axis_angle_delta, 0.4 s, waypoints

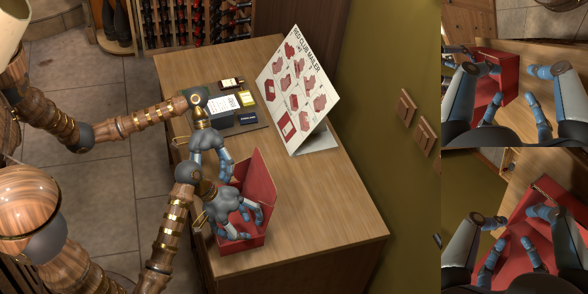R 621 -119 893, 50 -35 -79, 39 91 -16, 51, tips 0 -35 178, 55 -9 180, 0 36 179, -43 1 178. L 607 115 858, -6 -69 -72, -66 57 -49, 81, tips 0 49 179, 50 -1 179, 1 -51 179, -49 0 179. Base. Camera 224 -901 2329, 24 59 -77, 93 -38 0

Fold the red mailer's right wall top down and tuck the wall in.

right position: -0.8 -0.8 0.2; rotation: 0.73 -0.03 -0.68 16.9; gripper: 5.2; thumb: 0.0 -0.1 0.0; index: -1.2 0.3 0.0; middle: 0.0 0.0 0.0; ring: 0.2 0.0 0.2
left position: 0.0 -0.2 -0.9; rotation: 0.99 -0.14 -0.05 1.8; gripper: 7.9; thumb: 0.0 0.0 0.0; index: -0.9 1.0 -0.2; middle: -0.7 0.2 -0.1; ring: 0.0 0.0 0.0
base: 0.0 0.0 0.0
